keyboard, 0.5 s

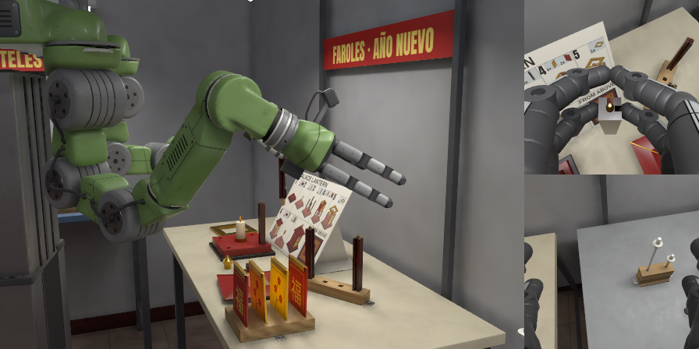R 166 139 755, 86 50 13, 15 0 -99, 126, tips 18 -74 147, 18 74 147, -18 74 147, -18 -74 147. L 69 185 1563, 75 64 -17, -22 0 -97, 0, tips 18 5 146, 18 -8 146, -18 -17 147, -18 15 146. Base. Camera 576, 0 17 99, 100 2 0

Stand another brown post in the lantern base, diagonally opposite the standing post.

L> a73 f3 w89 q9
